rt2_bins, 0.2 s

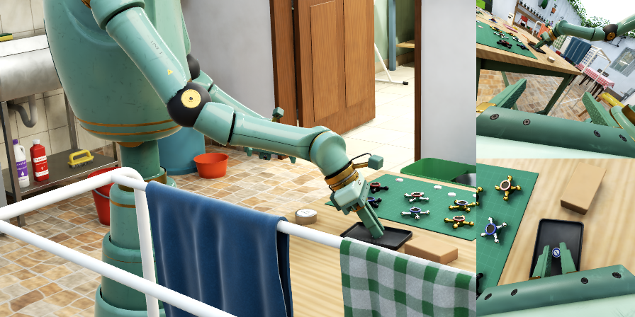R 586 -308 21, 51 -6 -86, -12 -99 0, 17. L 319 155 45, 22 -97 -7, -94 -23 25, 110. Camera 552 -1871 677, -15 94 -30, 99 14 -6

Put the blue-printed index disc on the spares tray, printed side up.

0 127 128 128 128 128 128 191 128 128 128 128 128 128 0
